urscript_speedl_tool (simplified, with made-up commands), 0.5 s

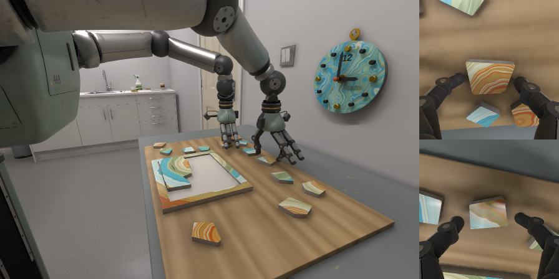R 198 256 607, 2 100 0, 61 -1 -80, 67, tips 0 -43 145, 23 103 129, 0 42 147, -23 103 129. L 66 269 788, 0 100 -1, -16 1 99, 65, tips 0 42 145, 23 -102 129, 0 -40 147, -23 -101 131. Base. Camera 305, -1 31 95, 100 2 0

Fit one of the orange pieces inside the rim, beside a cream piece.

right: speedl(in_tool([0.000, 0.000, 0.000, 0.00, 0.00, 0.00]), a=5)
right: rq_move(119)
right: set_thumb([0.000, 0.000, 0.000])
right: set_index([0.000, 0.000, 0.000])
right: set_middle([0.000, 0.000, 0.000])
right: set_ring([0.000, 0.000, 0.000])
left: speedl(in_tool([0.000, 0.000, 0.006, 0.00, 0.00, 0.00]), a=5)
left: rq_move(144)
left: set_thumb([0.000, -0.011, 0.000])
left: set_index([0.000, 0.000, 0.000])
left: set_middle([0.000, 0.010, 0.000])
left: set_ring([0.000, 0.000, 0.000])
set_base([0.000, 0.000, 0.000])
